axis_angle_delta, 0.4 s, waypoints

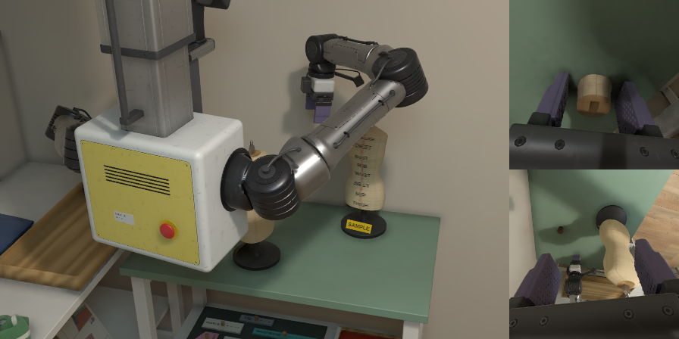R 540 -119 409, -6 8 -99, -81 -59 0, 86. L 440 305 16, -2 3 -100, -43 90 3, 56. Base. Camera -1025 -772 1126, 78 42 -46, 46 -89 -4

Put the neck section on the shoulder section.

right position: 0.0 0.0 0.0
left position: 0.0 0.0 0.0; rotation: 0.23 0.97 0.10 0.2; gripper: 4.4
base: 0.0 0.0 0.0
